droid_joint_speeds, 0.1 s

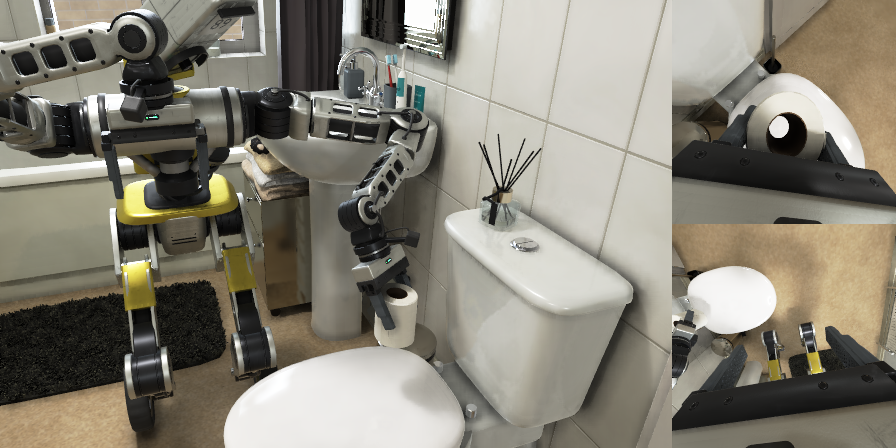R joints 117 17 -86 87 -64 102 -106, 402 -27 498, 0 0 -100, 0 -100 0, 110. L joints 67 74 -92 119 41 -71 91, 427 368 192, 42 27 -87, 54 -84 0, 72. Torso joints 169. Camera 1162 -19 784, -85 30 -44, 33 95 0

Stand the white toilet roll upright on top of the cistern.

[0.00, 0.00, 0.00, 0.00, 0.00, 0.00, 0.00, 0.00, 0.35, 0.11, 0.34, -0.32, 0.61, -0.15, -0.68, 0.36, 0.000]
